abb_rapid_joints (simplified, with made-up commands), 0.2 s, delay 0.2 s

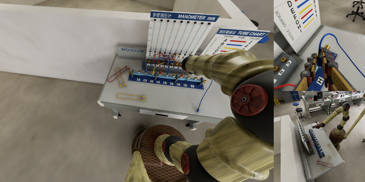R joints 8 -9 27 112 -76 39 -65, 558 -239 226, 41 -67 -62, -88 -47 -8, 12. Torso joints 80. Base. Camera 41 197 755, 49 5 -87, 10 -100 0
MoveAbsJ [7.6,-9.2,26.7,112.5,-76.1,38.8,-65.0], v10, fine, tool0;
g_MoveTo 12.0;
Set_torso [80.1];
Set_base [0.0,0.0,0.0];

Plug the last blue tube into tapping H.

MoveAbsJ [6.5,-16.6,46.8,111.0,-120.3,43.6,-31.9], v500, fine, tool0;
g_MoveTo 0.0;
Set_base [0.2,0.1,0.0];
